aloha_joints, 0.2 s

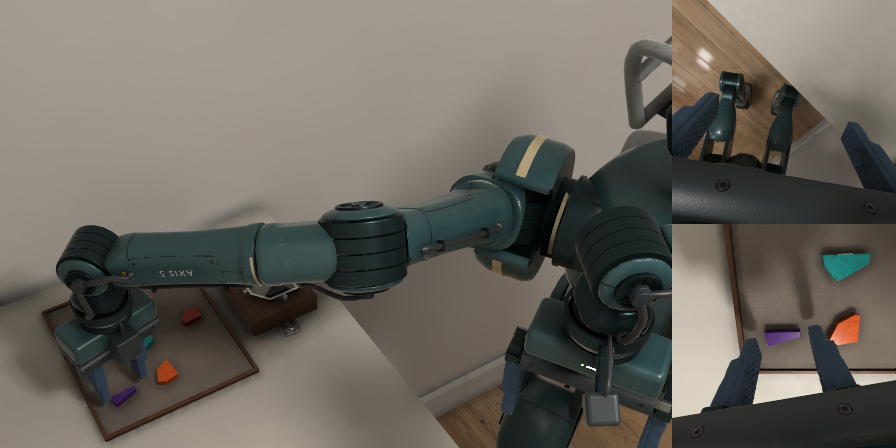R joints 116 12 110 71 57 77 35, 419 -590 38, 0 0 -100, -94 33 0, 43. L joints 140 -4 -108 58 143 -100 59, 412 -59 275, 0 0 -100, 0 -100 0, 110. Torso joints 246. Base. Camera 956 -29 984, -66 -32 -68, -45 89 0
[2.444, -0.078, -1.894, 1.015, 2.499, -1.754, 1.033, 1.00, 2.018, 0.209, 1.922, 1.233, 0.994, 1.338, 0.613, 0.39, 0.246, 0.000, 0.000, 0.000]

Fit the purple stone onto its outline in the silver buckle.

[2.444, -0.078, -1.894, 1.015, 2.499, -1.754, 1.033, 1.00, 2.005, 0.214, 1.929, 1.232, 1.002, 1.328, 0.619, 0.36, 0.246, 0.000, 0.000, 0.000]
